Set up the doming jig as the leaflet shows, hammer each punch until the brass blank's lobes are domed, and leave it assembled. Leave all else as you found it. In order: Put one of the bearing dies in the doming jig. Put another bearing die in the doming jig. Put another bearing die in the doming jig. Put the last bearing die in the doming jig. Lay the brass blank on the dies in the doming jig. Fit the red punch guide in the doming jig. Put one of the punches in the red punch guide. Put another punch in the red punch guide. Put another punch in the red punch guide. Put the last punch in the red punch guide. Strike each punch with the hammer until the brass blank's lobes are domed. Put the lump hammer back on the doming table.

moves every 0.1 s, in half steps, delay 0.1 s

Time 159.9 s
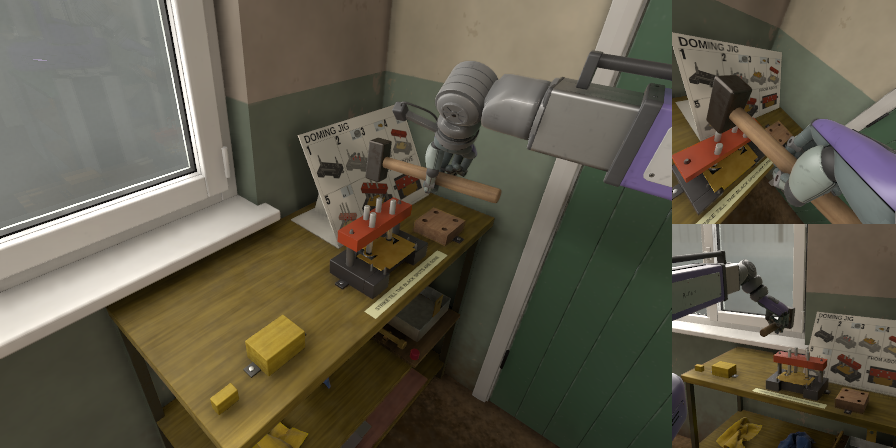C534 R547589414486599503541503591000t516542619i526556621m506546619r492529563l482531557e567539371

R507434495514500513500i495490496m499495497
R514322487537502532500t498529484i495492497m499496498l501500500
R511358491533504523500i496488496
R489542511500502489500t497528485i497485495
R473724522467500453500t497523488i497484494m499492496
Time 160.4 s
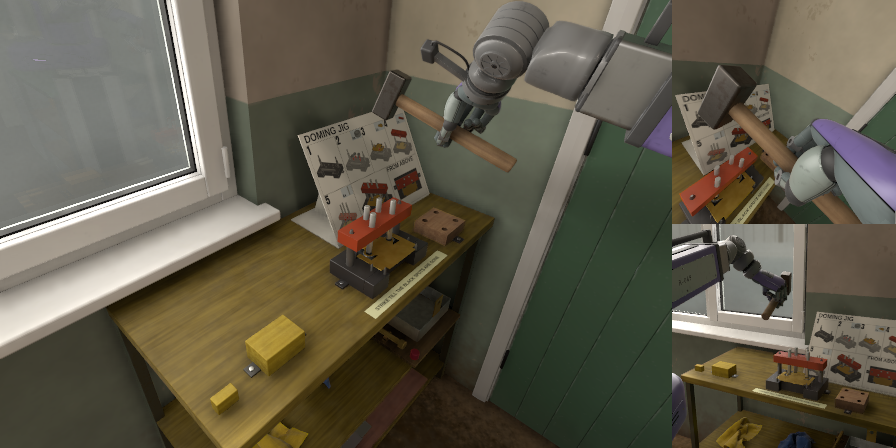C534 R547572414479596516542494591000t515544618i523558622m506548620r492529563l482531556e570530365

R487812510449500435500
R515696483
R534444468509500511500i498483494m502494497
R541260468539500551500i499488495m502493495
R519220490545500561500t500526486m502495496
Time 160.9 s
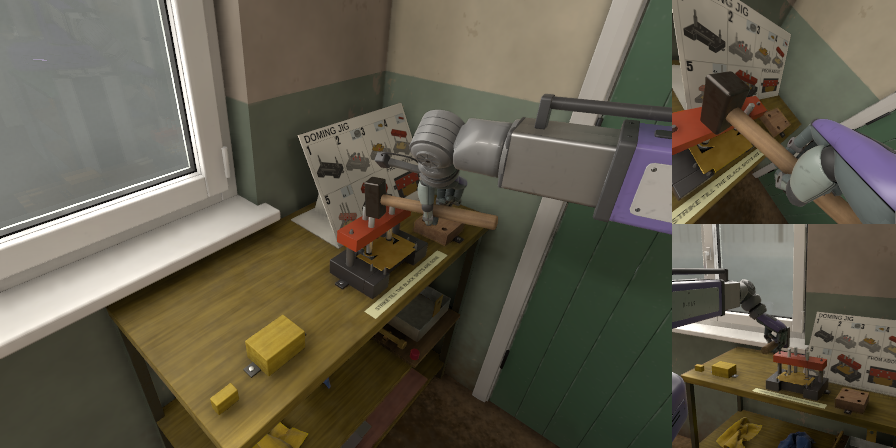C534 R550598411498600502541499591000t514543619i522558622m504546620r492528561l482531556e560553371

R489292511535500548500t499524487i498484494
R469488528504500505500i498488495
R466672532474500465500t497524487i498488495m499493496
R481788517454500441500t497523488i498486495
R507752491459500448500
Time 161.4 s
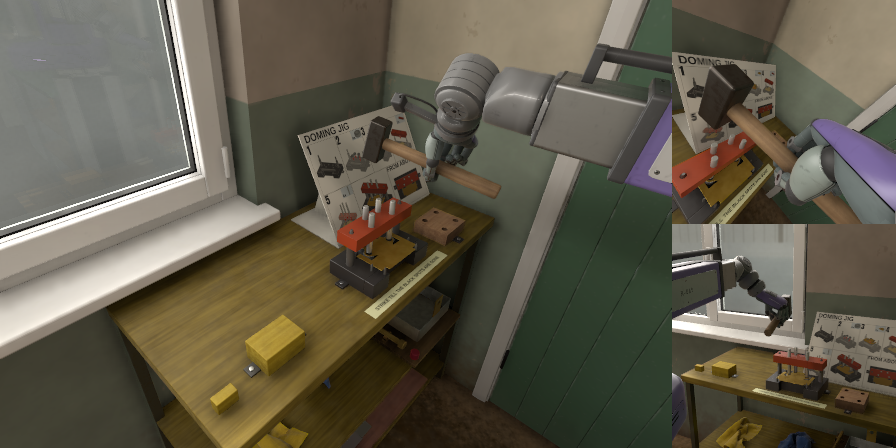C534 R546601415499600501542499591000t515544619i522556621m506548620r492529562l482531556e559549373

R530520472496500495500
R542306465530500540500t505528483i499488496m498488493
R538310471530500540500
R514418487t504529482i500484494m499491494
R498486501t503527484m499490494
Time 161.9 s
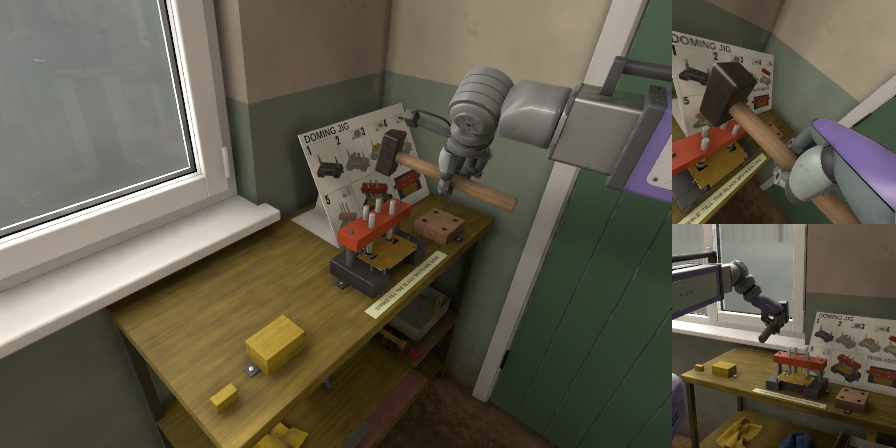C534 R552586409489599509542496591000t517544619i522559622m506546619r492529562l482531556e570539364

R499494503502500504500
hold
R502482499502500506500
R493402509511508515500t502526485i497487495m500492495
R485330517515516526500t501525486i497487496m500493495
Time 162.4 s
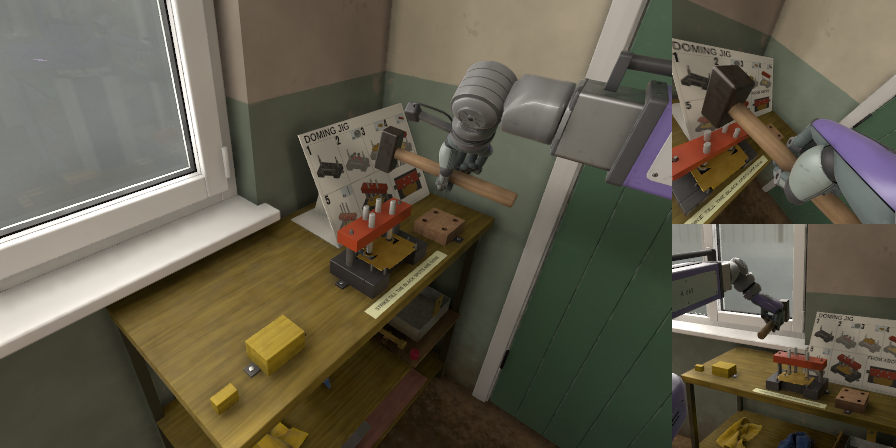C534 R551579410486598511544496590000t517544619i523557621m505545619r492529562l482531556e570534364

R476434525500512506500t501525486
R471628530477504471500t501524487
R477770518456500443500t501522488
R499796498452500438500m500493496
R525602477483500479500
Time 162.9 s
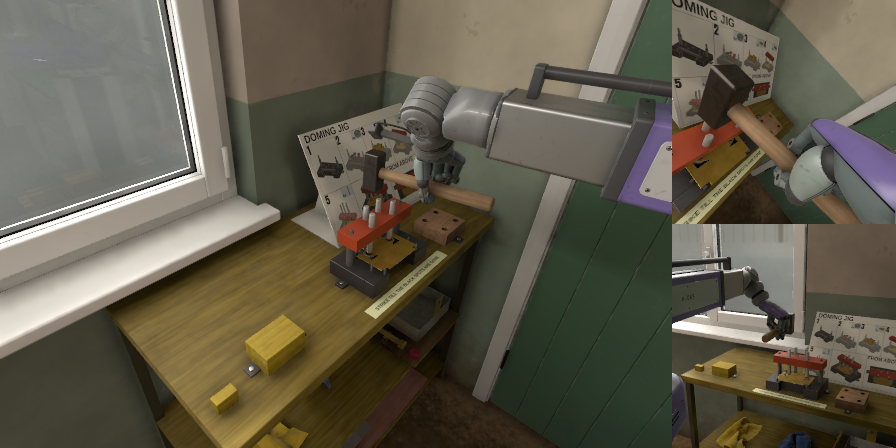C534 R547611414515598489549502587000t516544619i522557622m505546619r492529562l482531556e550558379

R540348466524500531500
R534226473544500557500i499489496
R506222500548500562500m500497498
R479364522525500533500
R466568532491500489500
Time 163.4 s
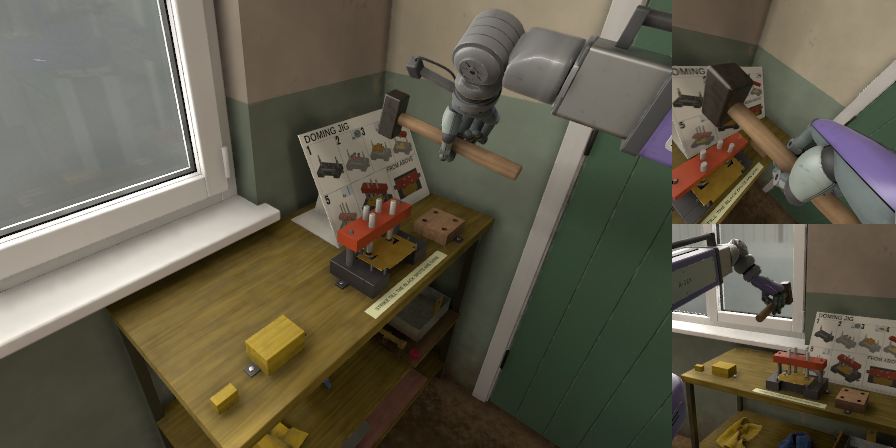C534 R550566411483598514549496587000t517543619i523556622m506544618r492529562l482531556e568527365

R471734525463500453500
R492810506449500435500
R518664481472500464500t499523488m499497498
R534414468514500518500
R542284465535500546500
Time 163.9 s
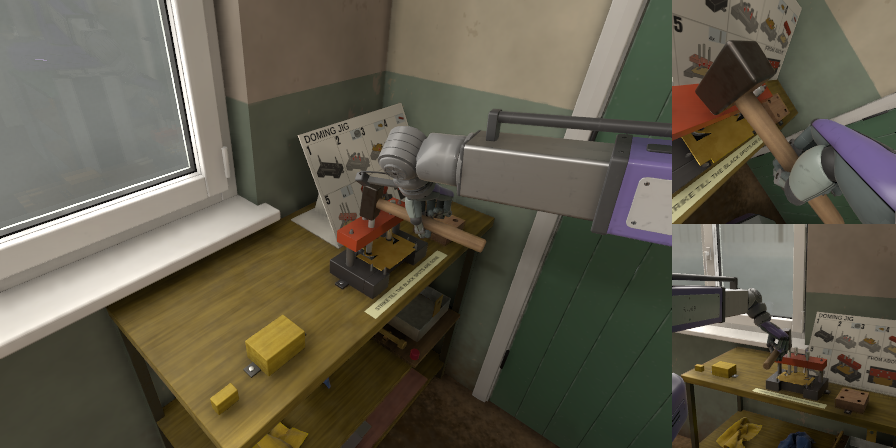C534 R549604411510599492549502587000t517543619i523556622m506545619r492528561l482531556e555552374

R530350479525500533500i498489496m499498499
R507452495
hold
R499496503502500504500
hold
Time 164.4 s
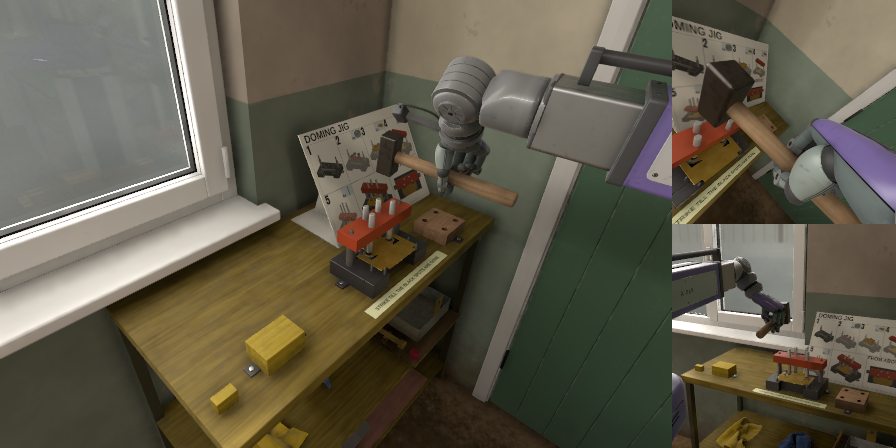C534 R552586409497600502549499587000t517544619i523557622m506545619r492529562l482531556e565538368

hold
R493394514515506520500t498522488
R483326527523510529500
R476448532504508505500t498522488i498489496m500500499
R471644530476504469500t497520490
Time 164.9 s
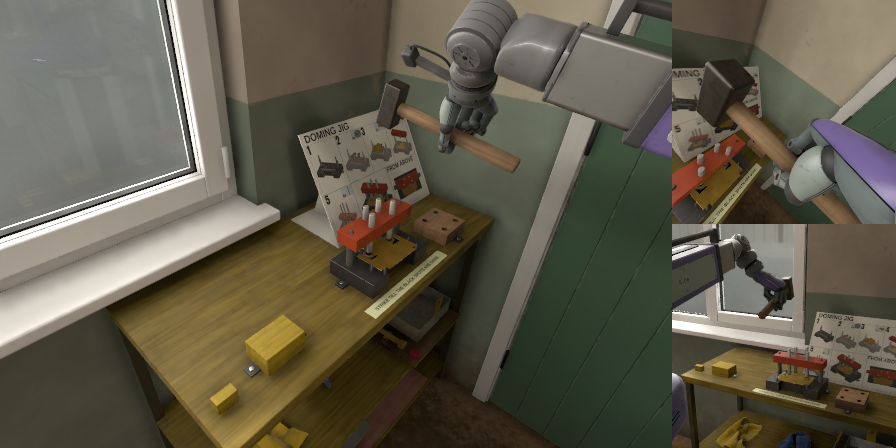C534 R549568414489599509553498585000t516545618i523557622m506546619r492529563l482531556e563524370

R480780515454500443500m500498499
R504786494454500441500
R527576476487500484500
R541332468526500535500t497517491
R531220476545500561500t497517492m499495498
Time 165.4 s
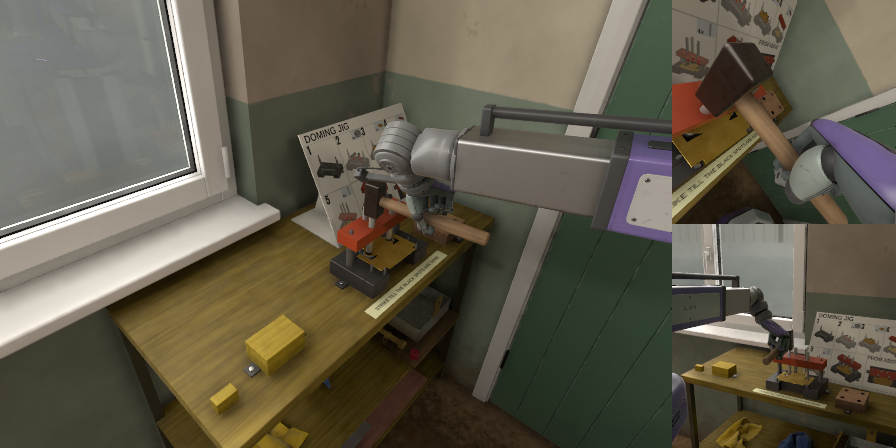C534 R550606412516598488553502585000t516545619i522556621m506546619r492529562l482531556e548559381

R501230502547500560500t497520490i499488496m500499500
R474386522522500527500
R466582532489500483500
R474740522461500449500t496518491m499497498
R494808502449500435500
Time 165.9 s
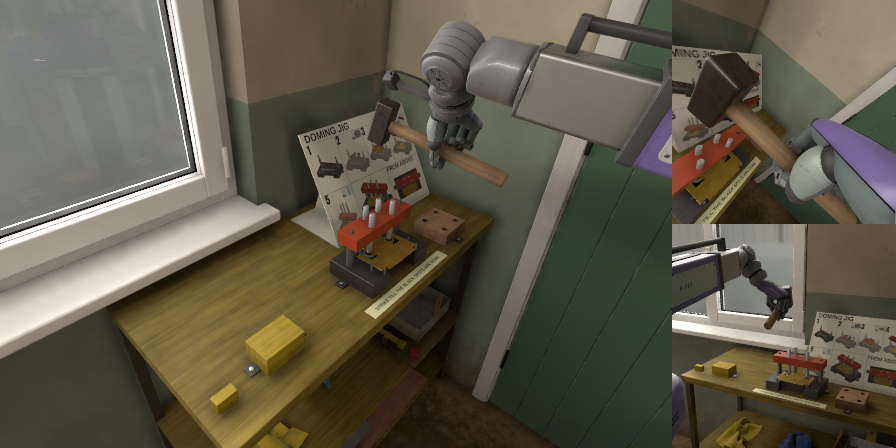C534 R547592415506600496553500585000t516545619i523557622m506547620r492529562l482531556e553542377

R520648481475500471500i497488496m499495498
R537394469519500525500
R538236471543500556500m500492496
R511222495547500560500t497521489i499487495m500496497
R482326519530498541500
